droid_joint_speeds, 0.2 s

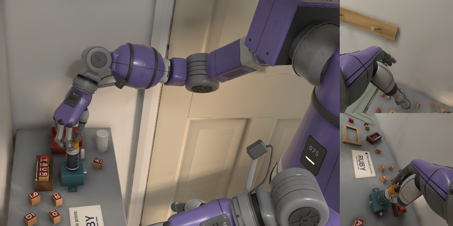R joints 13 43 13 85 68 -75 -48, 408 -423 133, 0 0 -100, 83 56 0, 21, tips 16 28 124, 24 65 125, 6 64 125, -10 43 56. L joints 27 14 -12 134 25 -87 65, 442 58 356, 26 -71 -65, -95 -31 -5, 96, tips 15 12 123, 21 -106 124, 4 -106 125, -13 -107 122. Torso joints 541. Base. Camera 696 442 884, -45 -69 -57, -88 46 14

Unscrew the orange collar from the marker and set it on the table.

[-0.07, -0.03, 0.04, 0.11, -0.09, 0.05, 0.19, 0.91, -0.005, -0.095, 0.030, 0.005, 0.050, 0.015, 0.000, 0.045, 0.015, 0.000, 0.000, 0.000, 0.00, 0.00, 0.00, 0.00, 0.00, 0.00, 0.00, 0.00, 0.000, 0.000, 0.000, 0.000, 0.000, 0.000, 0.000, 0.000, 0.000, 0.000, 0.000, 0.000, 0.000, 0.000, 0.000, 0.00]
